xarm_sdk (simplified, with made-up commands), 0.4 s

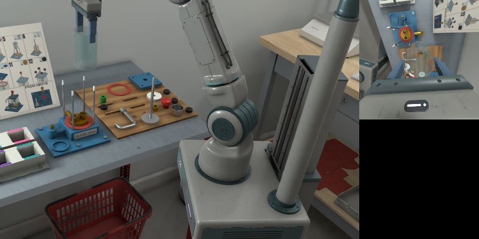R 466 -376 1168, 1 0 -100, 47 -88 0, 78. Base. Camera 406 967 1750, -17 -82 -55, -99 13 12
arm.set_servo_cartesian([466.0, -375.8, 1168.4, 179.8, -0.3, 27.8])
arm.set_gripper_position(600)
base.move(0.0, 0.0, 0.0)

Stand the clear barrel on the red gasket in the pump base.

arm.set_servo_cartesian([481.6, -287.8, 1155.5, 180.0, -0.4, 27.8])
arm.set_gripper_position(572)
